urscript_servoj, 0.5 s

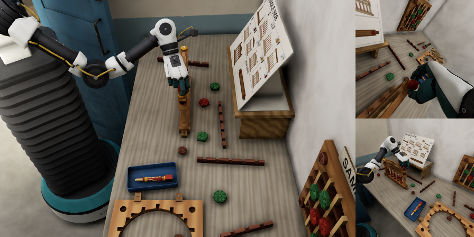R joints 34 26 78 -17 -112 80, 464 -523 244, 0 0 -100, -21 -98 0, 25, tips 16 26 124, 24 65 125, 6 66 126, -10 42 56, -22 42 51. Torso joints 448. Base. Camera 42 -1302 1024, 31 61 -73, 86 -51 -6
servoj([0.6001, 0.4545, 1.3564, -0.2992, -1.9543, 1.4011])
rq_move(189)
set_thumb([0.016, 0.026, 0.124])
set_index([0.024, 0.065, 0.125])
set_middle([0.006, 0.066, 0.126])
set_ring([-0.010, 0.042, 0.056])
set_little([-0.022, 0.042, 0.051])
set_torso([0.448])
set_base([0.000, 0.000, 0.0000])

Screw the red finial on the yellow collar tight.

servoj([0.2670, 0.7546, 1.7442, 0.2486, -1.5906, 0.9178])
rq_move(178)
set_thumb([0.016, 0.024, 0.124])
set_index([0.024, 0.067, 0.125])
set_middle([0.006, 0.067, 0.126])
set_ring([-0.010, 0.041, 0.056])
set_little([-0.021, 0.041, 0.051])
set_base([0.000, 0.000, -0.0005])
